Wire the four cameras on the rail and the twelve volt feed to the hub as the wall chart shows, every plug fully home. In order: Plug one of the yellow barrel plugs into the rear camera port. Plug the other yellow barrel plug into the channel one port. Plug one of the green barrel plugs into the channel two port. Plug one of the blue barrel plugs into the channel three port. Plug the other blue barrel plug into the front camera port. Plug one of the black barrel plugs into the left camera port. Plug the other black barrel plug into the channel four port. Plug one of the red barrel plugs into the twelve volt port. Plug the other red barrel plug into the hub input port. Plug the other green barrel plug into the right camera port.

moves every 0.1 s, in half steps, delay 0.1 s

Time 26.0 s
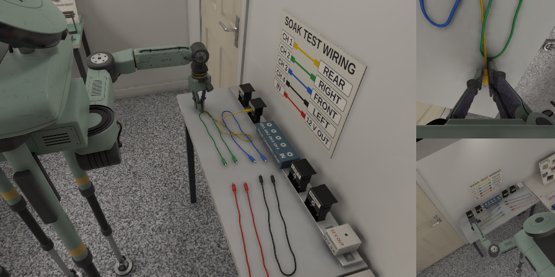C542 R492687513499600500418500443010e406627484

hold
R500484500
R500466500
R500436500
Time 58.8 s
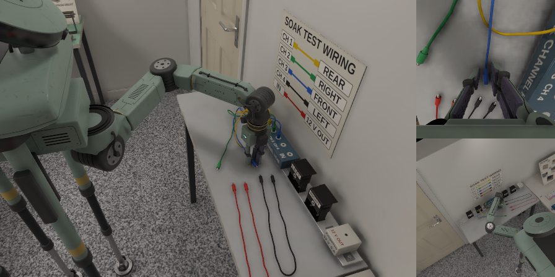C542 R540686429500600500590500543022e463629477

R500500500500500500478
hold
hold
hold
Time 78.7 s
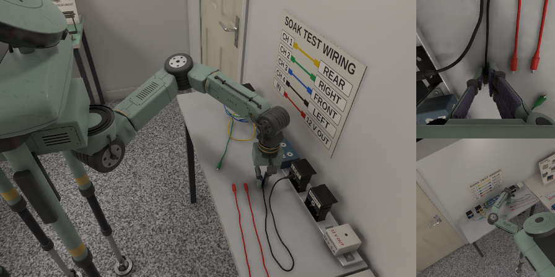C542 R545686405500600501400500498010e478620465

R500466500
R500436500
R500416500500504498500
R503414505501518496500e487460495
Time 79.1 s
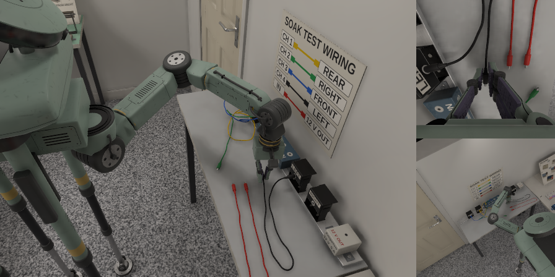C542 R545677405500600500400500498010e477617464

R504430509504536493500
R507450514507554487500
R510466517511570482500
R512478519515578483500e477504519
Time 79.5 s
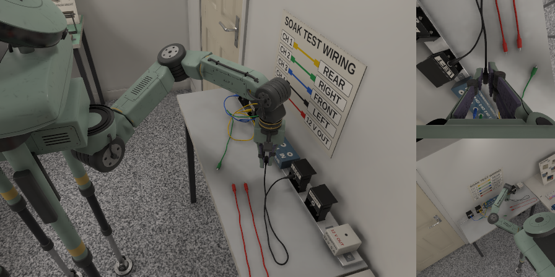C542 R546664407508600503404507527010e474611464

R512478519517580482500e475500516
R509478521521580483500e475500516
R509478521523578483500e477504517
R511478521527578484500e477502517
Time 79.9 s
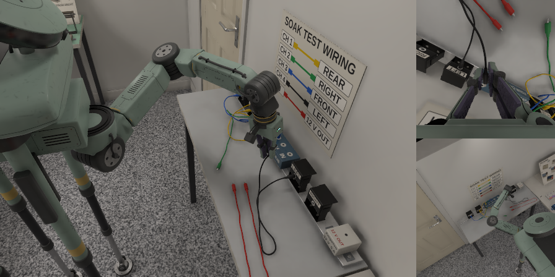C542 R548659411523597507436510576010e470612468

R512478519531576485500e476498515
R512478519534578486500e476500515
R512478519536576486500e473502516
R509478521538574489500e473502516
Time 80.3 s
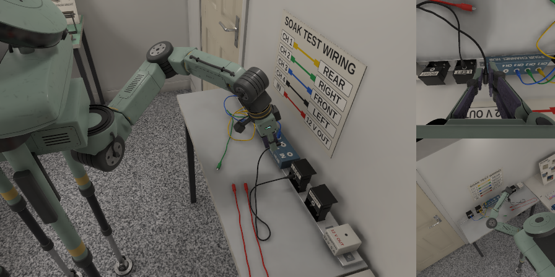C542 R550655415538592511486494599010e465612471

R509478521540572489500e472498514
R512480519544570488500e470494513
R512482519549570487500e468494513
R509488521551566486500e466496514
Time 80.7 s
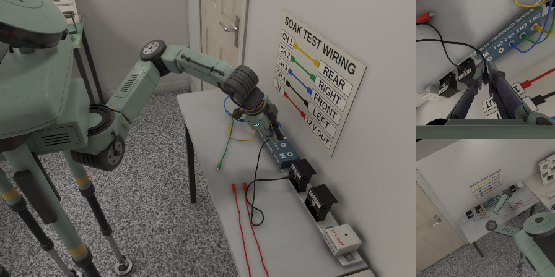C542 R553650419552584514534464587010e459612474

R509494521553562485500e463498515
R510500519558560484500e464496514
R510502519560556482500e468518519
R510504519562554483500e475530518
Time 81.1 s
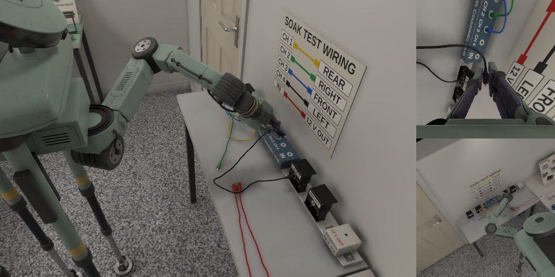C542 R555649423567571519559433545010e452611477

R512504519566550484500
R512504519570546485500
R508504518572542483500e470504511
R508504518572538485500e479516511
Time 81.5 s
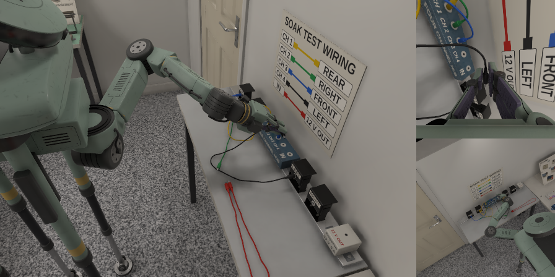C542 R557650427582553523556418487010e446613479

R510504519576534486500e482504508
R510502519578528487500e487510509
R508502518578526487500e490512506
R509504521578520487500e496500501
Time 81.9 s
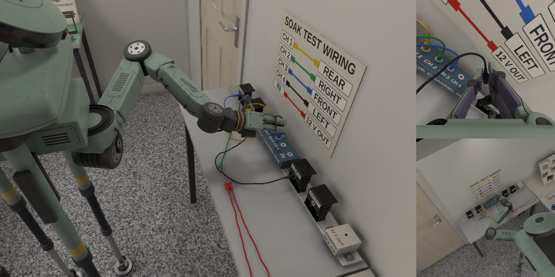C542 R559651431591531526540436435010e442615481

R510504519582516487500e503510503
R508506517580512487500e512516501
R510512517571508489500e517508498
R511528513552504490500e523510498
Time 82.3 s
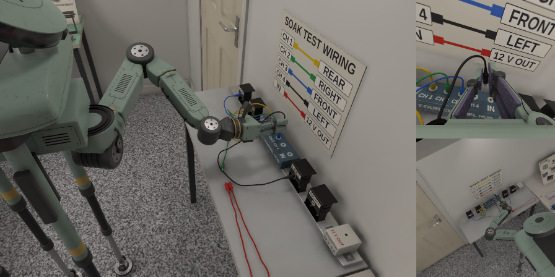C542 R560652435596509527528480406010e443618481

R514542510533500494500
R515556508515500498500
R514560503
R510548502
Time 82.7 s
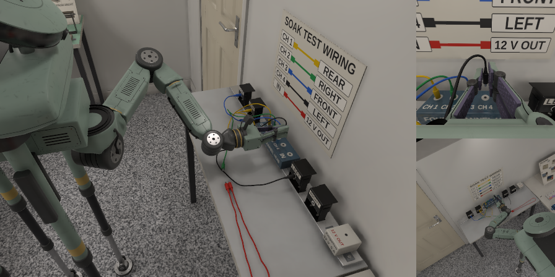C542 R563661437596500526526500404010e448622481

R506532501500500502500
R503516503
R500506500
hold
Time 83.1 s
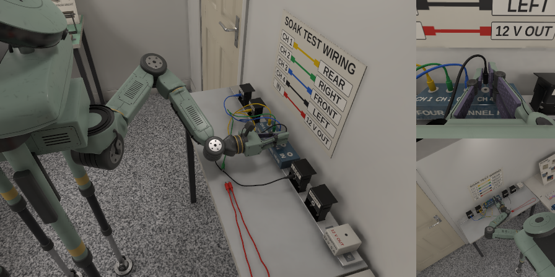C542 R564667438596500526526500404010e451627482

hold
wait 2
R502502500500500498500
R502506500
R502512500
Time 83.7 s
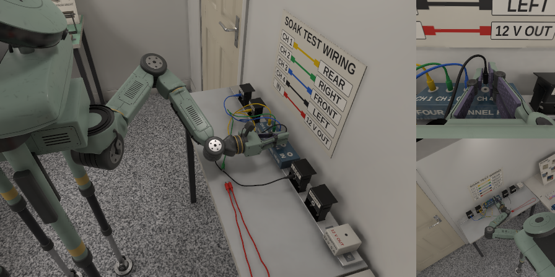C542 R564667437596500526526500404010e451628482

R500516500
R500516500
R500516500
R502520500500500502500
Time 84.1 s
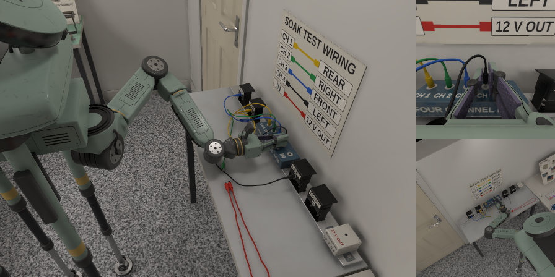C542 R564670437596499526526500404010e451630482

R502522500499500504500
R502524500
R502526500499500506500
hold
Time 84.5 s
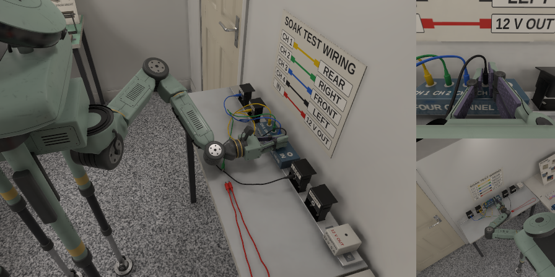C542 R564671437596499527527500404010e452632482

hold
R502510500499500504500
R502502500500500502511
hold
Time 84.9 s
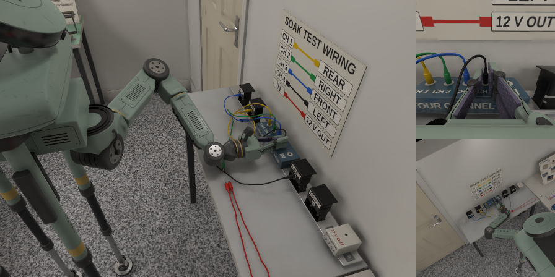C542 R564672437596498527527500404010e452632482

R500498500
hold
hold
R490500498
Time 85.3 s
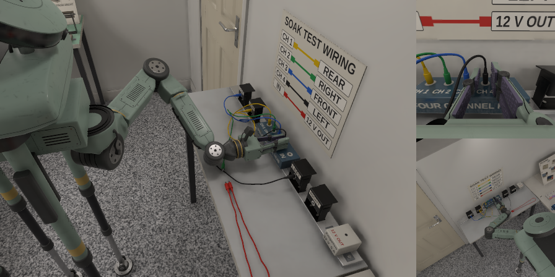C542 R564672437596499527527500404021e452632482

R477498494500500502500
R461486490498500510500e477462502
R450468487495500521500
R451450490491498535500e444396492
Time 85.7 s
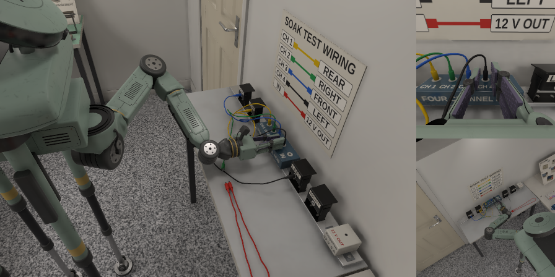C542 R559670436596504527527500404021e449629482

R455438489489498545500e432392485
R462434488484498548500e426408483
R462436486476496546500e433438487
R465442485466492543500e453476497
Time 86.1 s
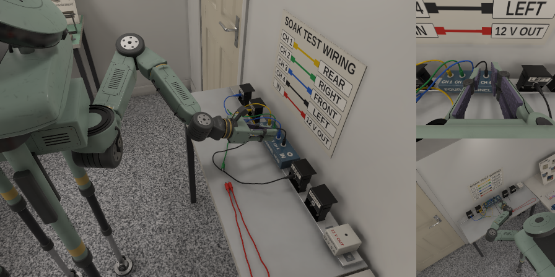C542 R550657434590535526528499404021e437609480

R471460484451480529500e491540518
R477480486440466516500e518570527
R483498487435456506500
R483502487431450503500
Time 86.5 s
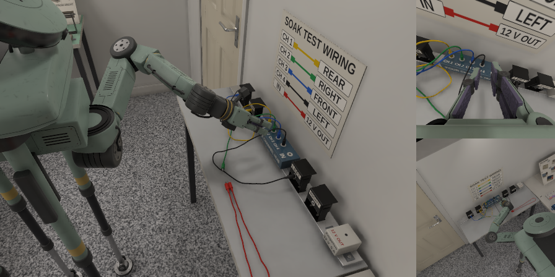C542 R543650430578559522545472415021e432612482

R483504487432444501500
R485506486434442502500
R485506486437442503500e529516499
R483504485439440503500e528510497
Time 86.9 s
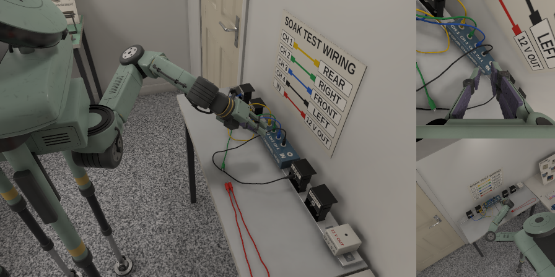C542 R540651427569570519570441461021e438620483

R483502485441438504500e528510497
R483504485441436504500e528512495
R483504485443432504500e524504496
R483504485447432505500e517484492
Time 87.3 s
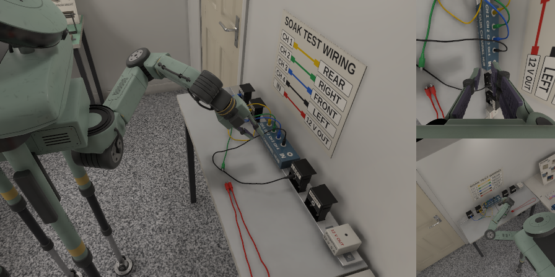C542 R536651424560579517576438521021e444623483

R483502485449430506500e515482491
R483502485451430506500e516492494
R483502485453428507500e518496494
R483502485455426507500e516492494
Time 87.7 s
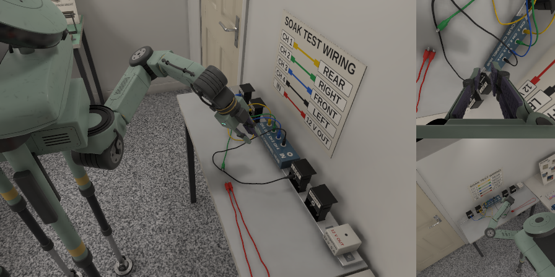C542 R533652421549586514553458574021e447621481

R481504485459424508500e517488492
R481504485459422508500e515490491
R483502485463422509500e512488493
R483502485465422508500e510486492
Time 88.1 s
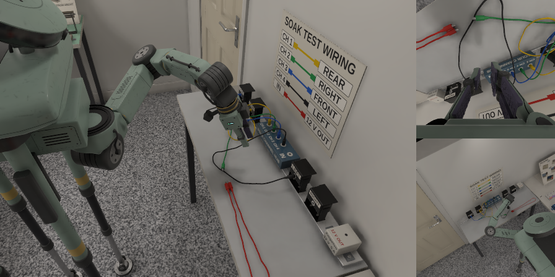C542 R529653418538592510505487599021e450619480

R483502485469422509500e510484492
R481502485470420511500e508482492
R483502485472420512500e507478489
R483502485474418512500e505476489
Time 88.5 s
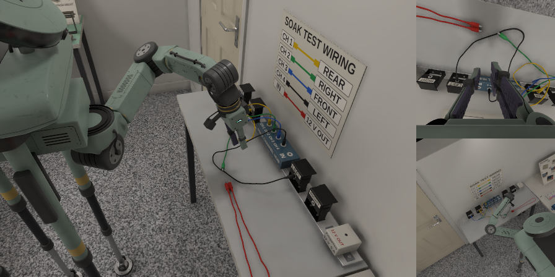C542 R525653415526596507452506587021e452615478

R483502485476416513500e513488491
R481502485480418514500
R481502485482416514500
R483502485486418515500
